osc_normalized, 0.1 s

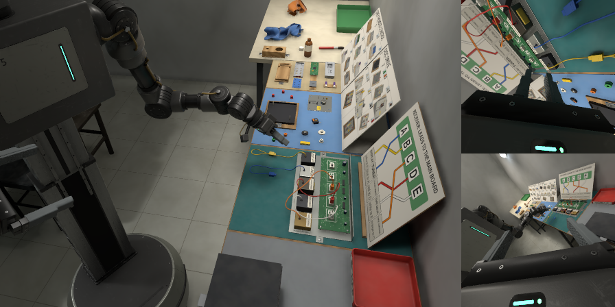R 464 -131 1359, -6 96 -26, 92 -5 -39, 110. L 417 614 929, 64 39 -66, -76 41 -50, 27. Base. Camera 989 -196 1779, -53 51 -68, 72 70 -5

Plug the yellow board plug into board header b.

[0.000, 0.000, 0.000, 0.000, 0.000, 0.000, -1.00, -0.075, 0.014, -0.034, 0.185, 0.086, -0.182, 0.51, 0.000, 0.000, 0.000]
